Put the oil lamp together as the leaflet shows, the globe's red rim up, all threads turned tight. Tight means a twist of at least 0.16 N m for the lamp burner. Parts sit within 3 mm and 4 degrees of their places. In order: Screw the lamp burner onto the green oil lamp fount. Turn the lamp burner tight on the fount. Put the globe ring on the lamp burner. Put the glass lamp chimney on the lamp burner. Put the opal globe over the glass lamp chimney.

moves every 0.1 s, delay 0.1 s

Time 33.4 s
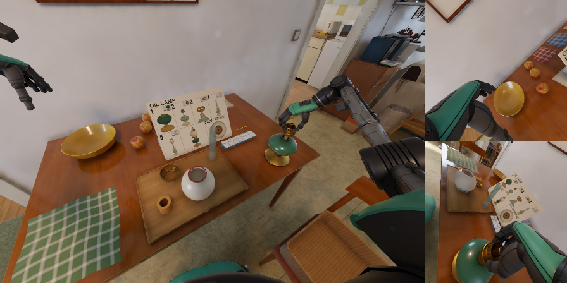C544 R588604379500600500403500525039t515519624i521570625m504575625r488568622l472570609e596562296 L366557356500600500535500406096t515512623i521394624m504394625r487393622l472396602e387543257 E485541

R500510500
R500507500
R500506499500502500500
R499504500500511500500
R498504501500521499500
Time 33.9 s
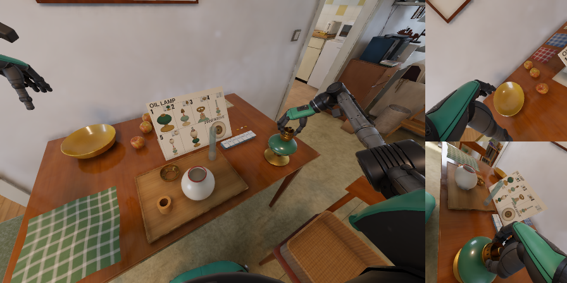C544 R588609380499600500403499526039t516518624i521569625m504574624r488567621l472570609e595563296 L366557356500600500535500406096t515512623i521394624m504394625r487393622l472396602e387543257 E485541

R498504501500528499500
R498504501500530500500
R498504501500529501500
R498504501499529501500
R498504501499529500500
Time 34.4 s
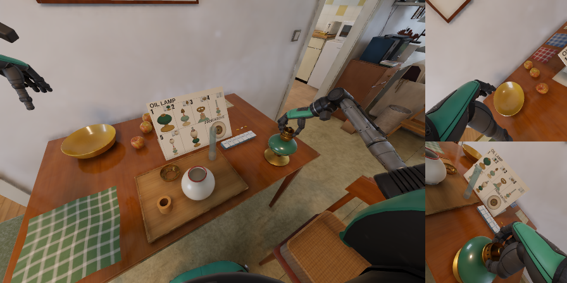C544 R588609380500600501423499564039t516518624i521569625m504573624r488567621l472570609e603569284 L366557356500600500535500406096t515512623i521394624m504394625r487393622l472396602e387543257 E485541

R498504501500528500500
R498503500500518500500t500523495i499495499m501493499e508499489
hold
hold
hold
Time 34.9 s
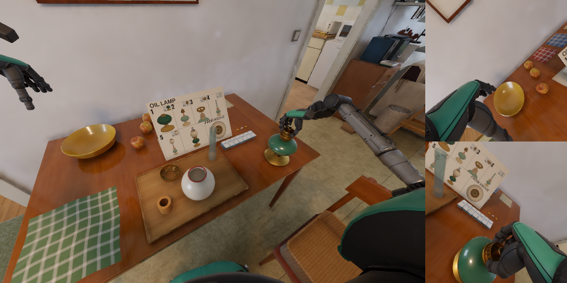C544 R587609381500600501450499587039t515518624i521569625m504574625r488568621l472570609e608570278 L366557356500600500535500406096t515512623i521394624m504394625r487393622l472396602e387543257 E485541

hold
R502503501t500511498i500497499m500496499r500498499
R504502503499501500500t501500500i501500500m500499500r500499500
R500502504t500499500i500501500m500501500r500501500l500501500
R494502504t499499500i499502500m500502500r500503500l500502500
R490501505t498500500i499503500m500503500r500504500l500503500
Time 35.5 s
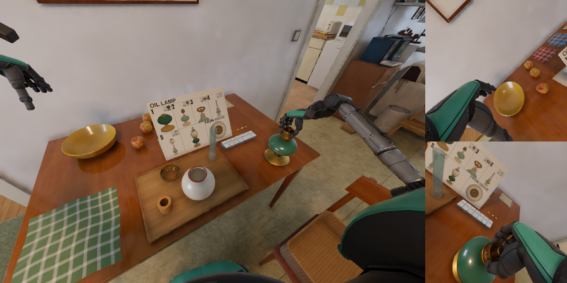C544 R588609381500600500451500587042t516515625i522570625m504574625r488567621l472570609e608570278 L366557356500600500535500406096t515512623i521394624m504394625r487393622l472396602e387543257 E485541

R488500505t499500500i500503500m500504500r500504500l500504500
R487500505t500499499i500510500m500507500r500511500l500511500
R488499506m500505500r500512500l501509500
R490499507t500504500l501507500
R491499507t500506500l500504500
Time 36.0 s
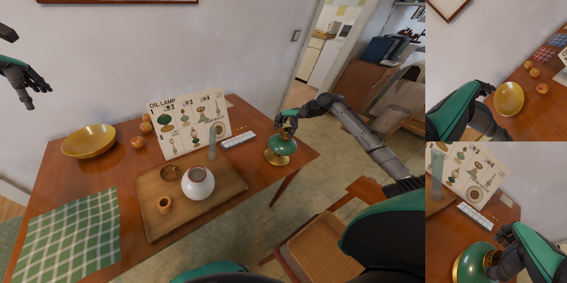C544 R583610383500600500451500587058t515507624i521578625m504581625r488577621l472579609e605571281 L366557356500600500535500406096t515512623i521394624m504394625r487393622l472396602e387543257 E485541

R493499508t499508500
R495499509t498509500
R496498510t497509500
R497498511
R499500511t495505500
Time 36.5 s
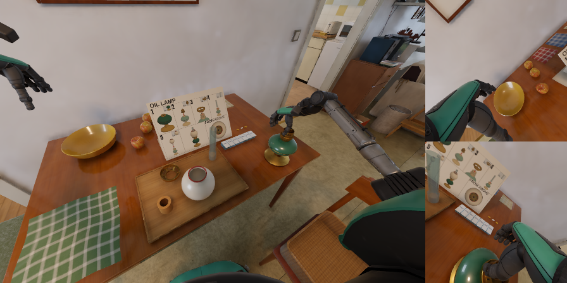C544 R579609387500600500452500587055t518512624i521582625m504582625r488583621l472585609e602571284 L366557356500600500535500406096t515512623i521394624m504394625r487393622l472396602e387543257 E485541

R502500511
R504500510t494502500
R506500510t494499500
R507500509t494497500
R508500508t494495500
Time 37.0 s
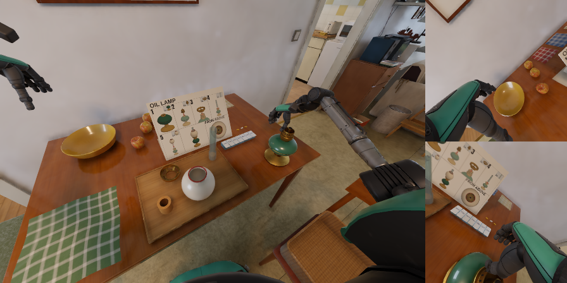C544 R579609391499600500452500587049t517518624i521582625m504582625r488583621l472585609e598571289 L366557356500600500535500406096t515512623i521394624m504394625r487393622l472396602e387543257 E485541

R510500506t494494500
R512501505t495492500
R513501502t496491500
R513501500t497489500
R513501498t499488500
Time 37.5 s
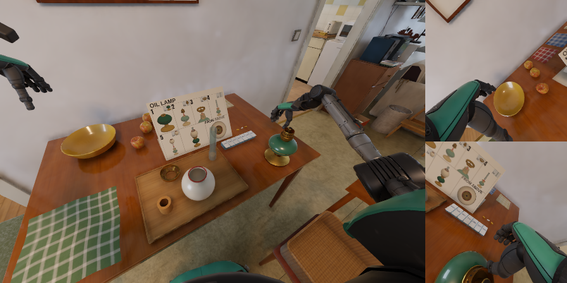C544 R583609395499600500451500587049t512518624i521582625m504582625r488583621l472585609e596569292 L366558356500600500535500406096t515512623i521394624m504394625r487393622l472396602e387543257 E485541

R513501497t500487499
R511501495t503487499
R510500493t504488500
R508500491t506490500
R507499490t507493500
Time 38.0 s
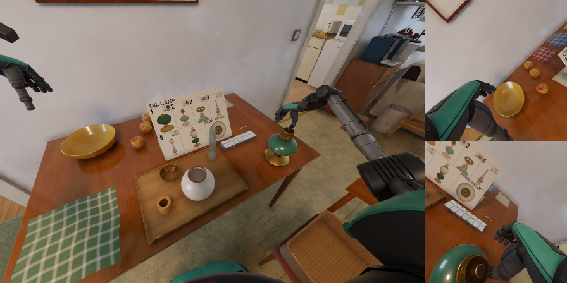C544 R588609394500600500451500587058t509509624i521582625m504582625r488583621l472585609e597568291 L366557356500600500535500406096t515512623i521394624m504394625r487393622l472396602e387543256 E485541

R505500490t507496500
R504500490t508499501
R501500490t507501501
R500500489t507503501
R499499489t506504500
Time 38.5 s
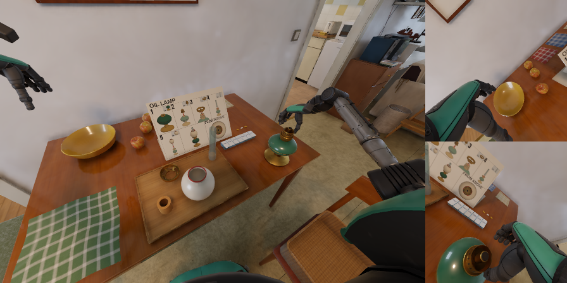C544 R591609390500600500451500587063t514504624i521582625m504582625r488583621l472585609e601569287 L366557356500600500535500406096t515512623i521394624m504394625r487393622l472396602e387543257 E485541

R497499490t506506500
R495499491t505506500
R494499492t504506500
R493500492t504507500
R491500493t503507500
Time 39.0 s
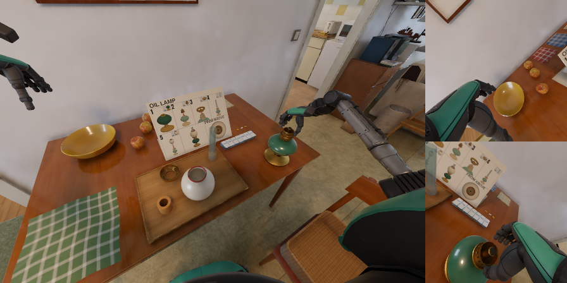C544 R590609385500600500451500587060t516507624i521582625m504582625r488583621l472585609e604570282 L366557356500600500535500406096t515512623i521394624m504394625r487393622l472396602e387543257 E485541

R490499495t503508500
R490499497
R490499499t502508500
R490499500t500508500
R489499502t499508500
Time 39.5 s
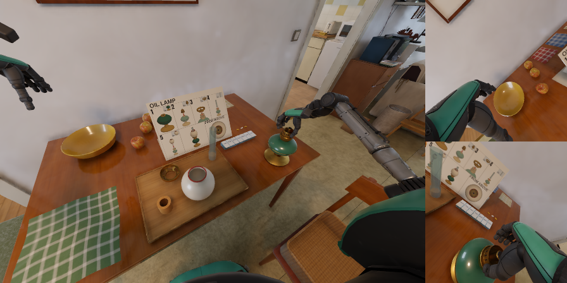C544 R586610383500600500451500587058t518509624i521582625m504582625r488583621l472585609e606570280 L366557356500600500535500406096t515512623i521394624m504394625r487393622l472396602e387543257 E485541

R490499503t499508500
R490499505t498508500
R491499507t497507500
R493499508t496506500
R495499509
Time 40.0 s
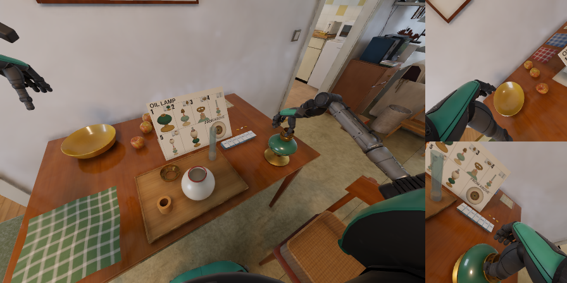C544 R581609384500600500451500587054t519513625i521582625m504582625r488583621l472585609e604571281 L366557356500600500535500406096t515512623i521394624m504394625r487393622l472396602e387543257 E485541

R496500510t495503499
R497500511
R499500511t494501499
R501499510t494500500
R501500507t493498500
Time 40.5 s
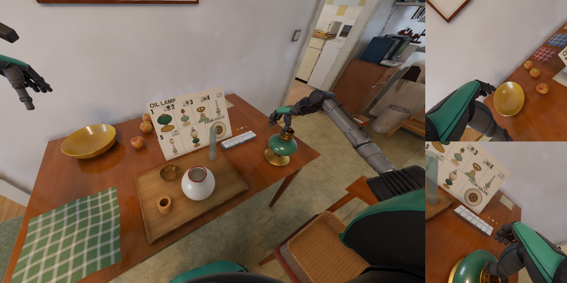C544 R579609388499600500452500587051t518516624i521582625m504582625r488583621l472585609e601572286 L366557356500600500535500406096t515512623i521394624m504394625r487393622l472396602e387543257 E485541

Rt493497500
R503500501t494496499
hold
Rt494495499
R504500502t494494500
R505500506t494493500
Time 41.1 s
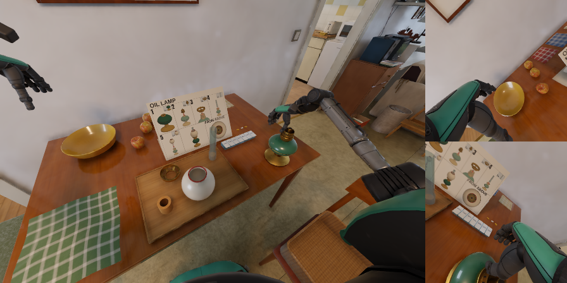C544 R578609390499600500452500587051t516516624i521582625m504582625r488583621l472585609e599571287 L366557356500600500535500406096t515512623i521394624m504394625r487393622l472396602e387543257 E485541

R507500509t494493500
R509501509t494493500
R511501508
R512502507
R514502505t494493499
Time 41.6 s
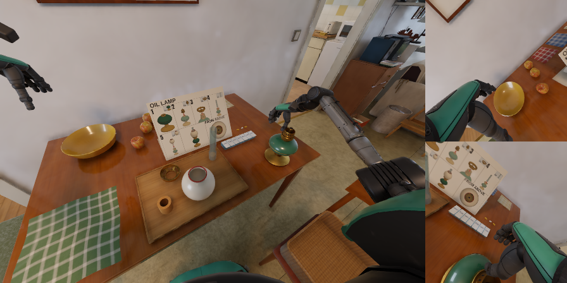C544 R580609393499600500452500588054t515513624i521582625m504582625r488583621l472585609e597570290 L366558356500600500535500406096t515512623i521394624m504394625r487393622l472396602e387543257 E485541

R514502503
R514502501t496491499
R513502499t498490500
R513501497t500490500
R512500495t503489500
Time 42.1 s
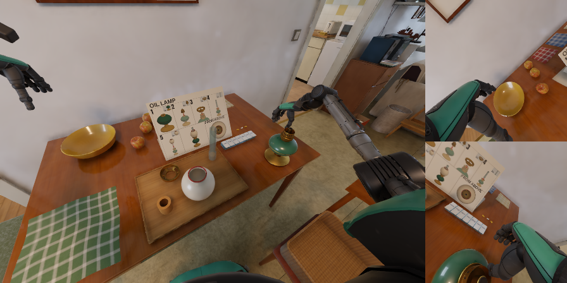C544 R584609395500600500451500587053t509514624i521582625m504582625r488583621l472585609e596569292 L366558356500600500535500406096t515512623i521394624m504394625r487393622l472396602e387543257 E485541

R511500493t505491500
R509500492t507492500
R507500491t508494501
R505499491t508496501
R504499490t509499501
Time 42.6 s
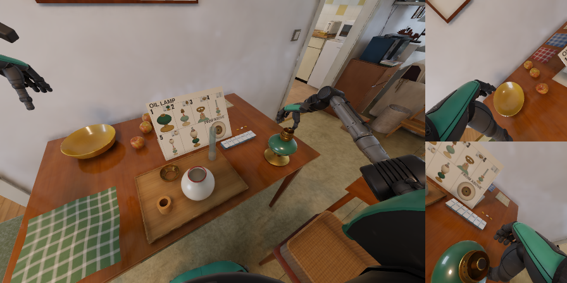C544 R589610393500600500451500587060t509507624i521582625m504582625r488583621l472585609e598569290 L366557356500600500535500406096t515512623i521394624m504394625r487393622l472396602e387543257 E485541

R502499490t509501500
R500500489t508503500
R499500490t507504500
R497499490t506505500
R495499490t505506500
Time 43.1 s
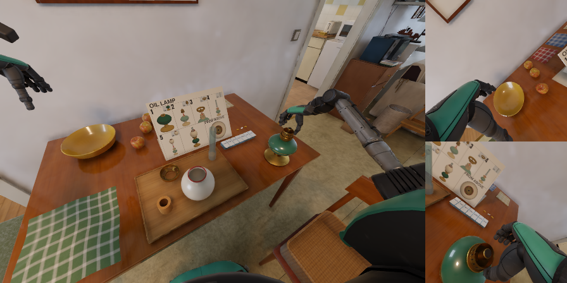C544 R591610388500600500451500587062t515505624i521582625m504582625r488583621l472585609e602570285 L366557356500600500535500406096t515512623i521394624m504394625r487393622l472396602e387543257 E485541

R494499491t505507500
R493499492t504507500
R492499494t504507500e506498494
R490499495t503508500
R490500496t502508500
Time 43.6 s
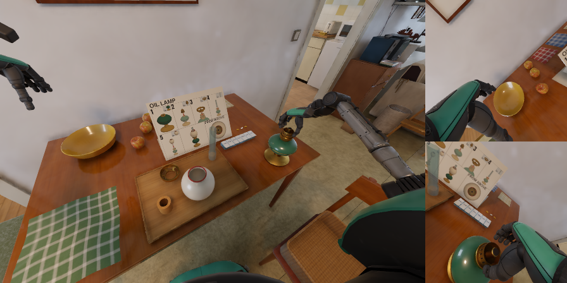C544 R589610384500600500451500587059t517508624i521582625m504582625r488583621l472585609e605570281 L366557356500600500535500406096t515512623i521394624m504394625r487393622l472396602e387543257 E485541

R489500498t501508500
R490499500t500508500
R489499502t499508500
R490499503
R490499505t498507500
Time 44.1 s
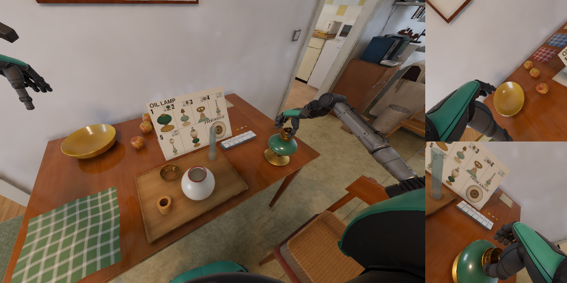C544 R585610383500600500451500587057t518510624i521582625m504582625r488583621l472585609e606570280 L366557356500600500535500406096t515512623i521394624m504394625r487393622l472396602e387543257 E485541

R491499507t497506500
R492499508t496505500
R494500509
R496500509t495504499
R497500510t495503499
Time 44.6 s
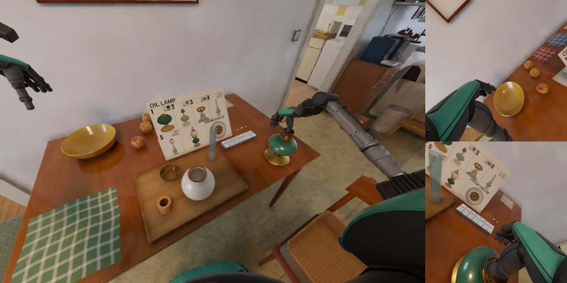C544 R580610385500600500451500587053t518514625i521582625m504582625r488583621l472585609e603571283 L366557356500600500535500406096t515512623i521394624m504394625r487393622l472396602e387543257 E485541

R498500511t494501499
R501500511
R503500511t494498500
R505500510
R506500510t493496500
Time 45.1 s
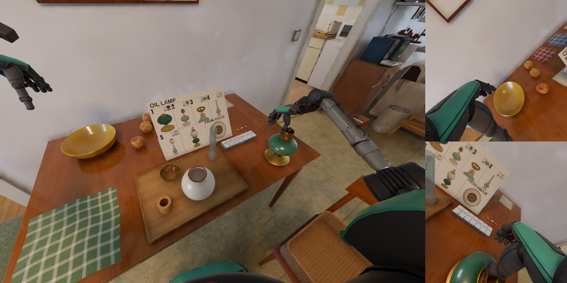C544 R579610390499600500452500588051t517516624i521582625m504582625r488583621l472585609e600571287 L366557356500600500535500406096t515512623i521394624m504394625r487393622l472396602e387543257 E485541

R509500509t493495500
R510501508t493494500
R512501509500496500500t494492499
R514502512500489499500t495491499
R518502508500484500500t496490499
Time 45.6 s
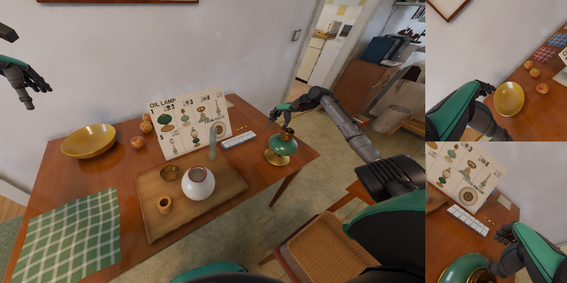C544 R581610395499600500450500587050t513517624i521582625m504582625r488583621l472585609e596569292 L366557356500600500535500406096t515512623i521394624m504394625r487393622l472396602e387543257 E485541

R522501497500481500500t499493500
R523500483500481500500t504501501
R518499472500482500500t505503501
R509500468500482500500
R501500471500482500500t502502500
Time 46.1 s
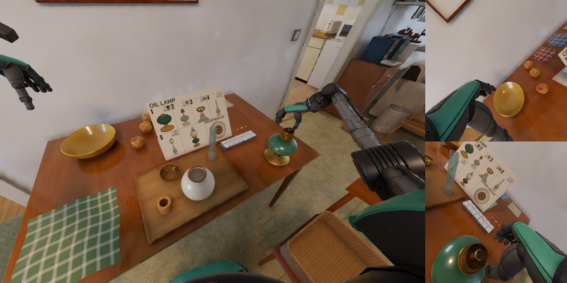C544 R591610391500600500427500568058t513509624i521582625m504582625r488583621l472585609e595565295 L366557356500600500535500406096t515512623i521394624m504394625r487393622l472396602e387543257 E485541

R495500477500482500500
R493500484499482500500
R495500490499486500500
R497500495499492501500
hold
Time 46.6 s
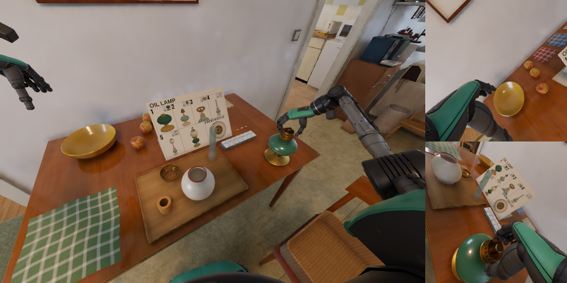C544 R589610381500600501410500544056t515511624i521582625m504582625r488583621l472585609e598566292 L366557356500600500535500406096t515512623i521394624m504394625r487393622l472396602e387543257 E485541

hold
R500499500
Rt500503500i500497500m500498500r500497500l500498500
Rt500505500i500495500m500496500r500495500l500496500
Rt500505500m500496500r500495500l500496500
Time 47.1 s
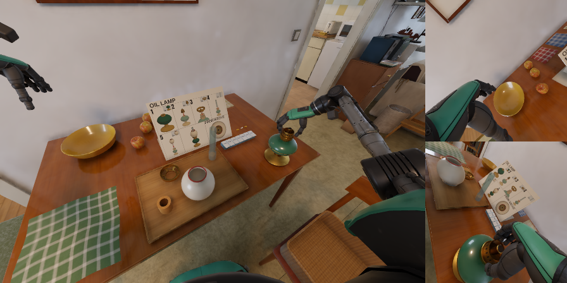C544 R589610381499600500409499542053t515513624i521580625m504581625r488581621l472583609e598566292 L366557356500600500535500406096t515512623i521394624m504394625r487393622l472396602e387543257 E485541

Rt500504500i500496500m500496500r500495500l500496500
Rt500504500i500496500m500496500r500495500l500496500
Rt500504500m500496500r500495500l500496500
R500502500t500499500i500501500m500501500r500496500l500495500
R500505500t501514498i500494500m500498500
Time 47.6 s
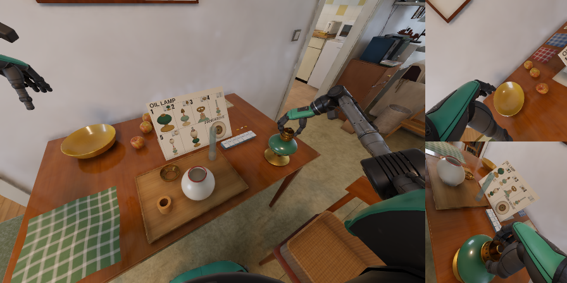C544 R589610381499600500409499542044t515517625i521576625m504576625r488573621l472577609e598566292 L366557356500600500535500406096t515512623i521394624m504394625r487393622l472396602e387543257 E485541

R501507500t502528493i500486498m500494499
R500508500t504538487i500480495m500490497
R500508500t503535488m500490497
R499508500t504536488i499478495m500487497r500498500l500498500
Ri498478495
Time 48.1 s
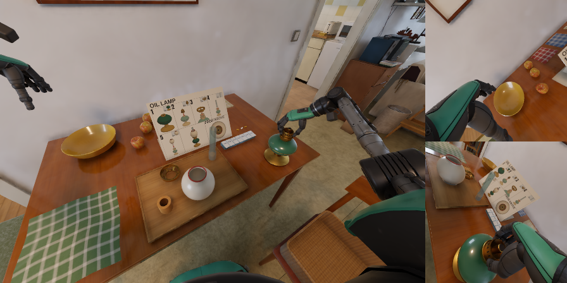C544 R590612381499600501409499542040t515521624i522575625m504576625r488572621l472574609e597566293 L366557356500600500535500406096t515512623i521394624m504394625r487393622l472396602e387543257 E485541

R499508500
hold
R499508500499503499500
R499508501499507499500
R499509501499517500500
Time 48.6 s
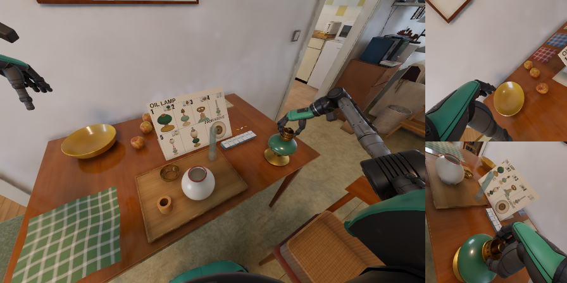C544 R589612381500600501410499543040t515520624i521575625m504575625r488570621l472572609e598566293 L366557356500600500535500406096t515512623i521394624m504394625r487393622l472396602e387543257 E485541

R499509501500525500500
R499508500500530500500
R499508500499531500500
R499508501499531500500
R499509501499531500500
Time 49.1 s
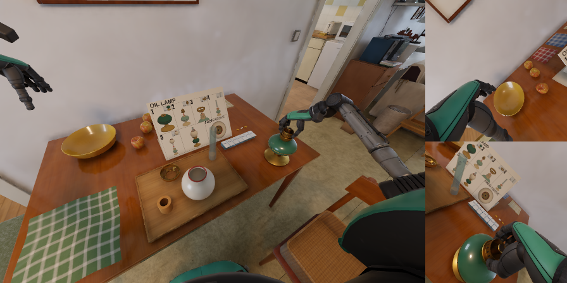C544 R589612381500600500438500578040t516520624i521575625m503575625r488570621l472572609e604571282 L366557356500600500535500406096t515512623i521394624m504394625r487393622l472396602e387543257 E485541

R499509501500531500500
R499508501500532500500
R499509501500532500500
R499509501499531500500t502536487
R500509501499531500500
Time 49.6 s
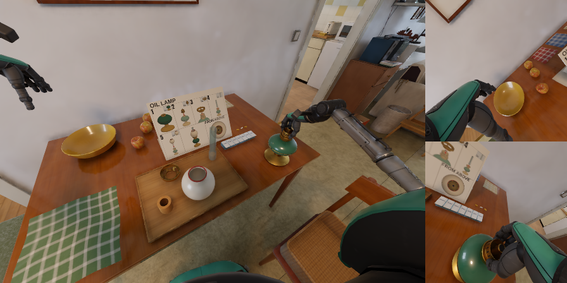C544 R589612382500600501487499599040t516520624i521575625m503575625r488570621l472572609e608572275 L366557356500600500535500406096t515512623i521394624m504394625r487393622l472396602e387543257 E485541

R500509501499531500500
R500509501500531500500
R501509501499532500500
R502510501499532500500
R502510501499532500500
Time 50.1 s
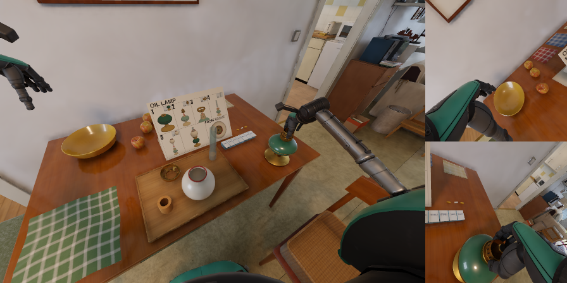C544 R589612382499600501533499594040t512520624i521574625m504576625r488570621l472572609e604576277 L366557356500600500535500406096t515512623i521394624m504394625r487393622l472396602e387543257 E485541

R502509500499532500500t509536488
R503509500499531500500
R503510499499525500500t512536488r500495499
R501501500500492500500
Rt513537488i498482495
